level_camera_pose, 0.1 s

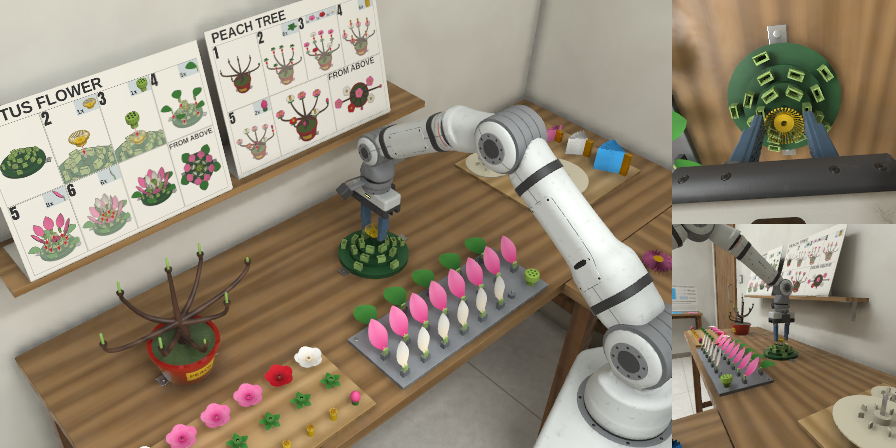R 94 1120 1358, 0 100 0, -65 0 76, 43. Camera 1188, 0 63 78, 100 -1 0
R524780590500600500435500576043

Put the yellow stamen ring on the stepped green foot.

R523782590500600500435500576040
